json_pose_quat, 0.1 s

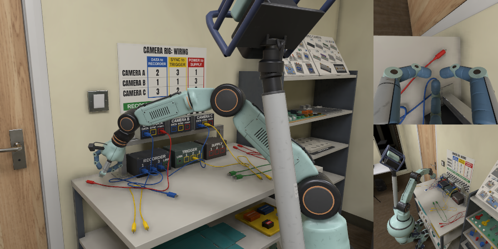R 603 396 907, 49 27 -83, 78 -56 28, 18, tips 0 -17 133, 15 8 133, -15 8 133. Base. Camera -403 773 1296, 77 -61 -20, -62 -79 0
{"arm": {"position": [0.603, 0.396, 0.907], "rotation": [0.004, 0.833, 0.470, 0.292], "gripper": 0.018, "thumb": [0.000, -0.017, 0.133], "index": [0.015, 0.008, 0.133], "middle": [-0.015, 0.008, 0.133]}, "base": [0.000, 0.000, 0.000]}

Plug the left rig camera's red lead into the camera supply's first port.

{"arm": {"position": [0.610, 0.401, 0.900], "index": [0.014, 0.008, 0.133], "middle": [-0.014, 0.008, 0.133]}}
